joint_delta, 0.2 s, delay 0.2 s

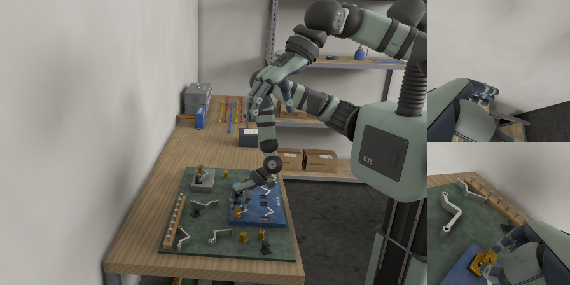R joints 122 32 -14 133 -21 59 -14, 406 -321 926, 23 15 -96, 85 -51 12, 10, tips 13 24 104, 14 55 105, 6 38 53, -8 36 47. L joints 157 -9 28 54 42 -60 -16, 567 58 1415, 0 0 -100, -100 0 0, 81, tips 13 10 103, 18 -89 104, 3 -89 105, -11 -90 102. Torso joints 827. Base. Camera 951 604 1613, -40 -84 -38, -90 43 2

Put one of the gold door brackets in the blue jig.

R513416547493703446709490t502510497i501490497m500500500r500501500 L500502499500500500499500 B500500500
